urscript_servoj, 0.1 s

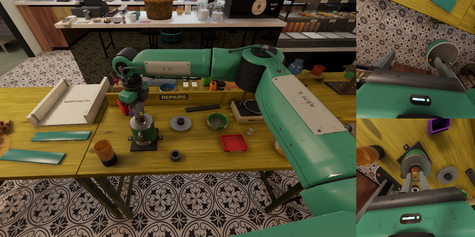R joints 98 7 -96 78 -81 87 -165, 613 63 162, -1 0 -100, 82 -57 -1, 20. L joints -53 83 79 112 97 -116 18, 380 571 274, 0 0 -100, 0 -100 0, 110. Torso joints 581. Base. Head -10 44. Camera 137 -11 576, 71 -13 -70, -17 -99 0
servoj([1.7035, 0.1276, -1.6764, 1.3637, -1.4156, 1.5123, -2.8873]) # right
rq_move(209) # right
servoj([-0.9246, 1.4572, 1.3850, 1.9587, 1.6852, -2.0175, 0.3067]) # left
rq_move(0) # left
set_torso([0.581])
set_base([0.000, 0.000, 0.0000])
set_head([-0.1729, 0.7677])

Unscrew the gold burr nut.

servoj([1.7079, 0.1305, -1.6692, 1.3622, -1.4109, 1.5142, -2.8910]) # right
rq_move(254) # right
servoj([-0.9249, 1.4554, 1.3847, 1.9605, 1.6845, -2.0167, 0.3066]) # left
set_base([0.000, 0.000, -0.0001])
set_head([-0.1711, 0.7675])
